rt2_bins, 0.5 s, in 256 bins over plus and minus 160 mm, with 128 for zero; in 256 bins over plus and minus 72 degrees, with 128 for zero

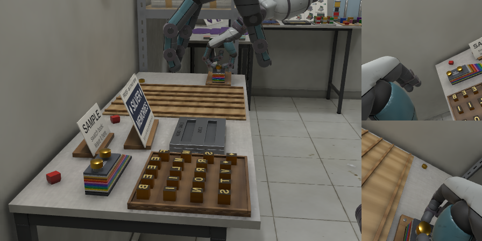R 634 -479 64, 0 2 -100, 99 -16 0, 8, tips 23 37 133, 26 76 135, 9 54 80. L 580 468 292, 0 0 -100, -98 -20 0, 119, tips 22 14 152, 30 -130 154, 6 -130 154. Base. Camera 545 1114 415, 14 -93 -34, -99 -15 0

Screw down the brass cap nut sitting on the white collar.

0 126 129 128 128 128 71 255 127 123 131 127 134 131 128 128 128 128 128 128 128 128 128 0 128 128 128 128 128 128 128 128 128 128 128 128
